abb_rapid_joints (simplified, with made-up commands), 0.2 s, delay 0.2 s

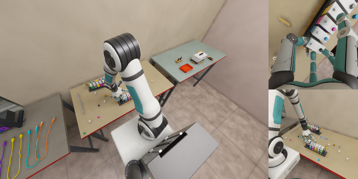R joints -11 27 127 -25 32 -129, 458 19 97, -2 -23 -97, -95 30 -5, 41, tips 0 -30 146, 90 -29 145, 19 29 147, -12 17 142, -95 -30 143. Torso joints 785. Base. Camera 4 149 861, 49 -31 -82, -53 -85 0
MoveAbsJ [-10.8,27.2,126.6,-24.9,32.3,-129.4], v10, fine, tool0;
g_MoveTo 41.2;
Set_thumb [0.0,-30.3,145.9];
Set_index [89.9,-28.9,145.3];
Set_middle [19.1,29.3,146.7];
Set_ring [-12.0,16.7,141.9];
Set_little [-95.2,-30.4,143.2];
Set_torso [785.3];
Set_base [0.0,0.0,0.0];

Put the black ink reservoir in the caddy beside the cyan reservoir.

MoveAbsJ [-10.8,29.8,126.2,-26.6,30.3,-127.4], v60, fine, tool0;
g_MoveTo 26.6;
Set_thumb [0.0,-19.5,141.0];
Set_index [89.8,-28.8,145.3];
Set_middle [12.8,12.7,139.8];
Set_ring [-11.9,16.6,141.9];
Set_little [-99.5,-31.5,140.2];
Set_base [-0.2,0.0,0.0];
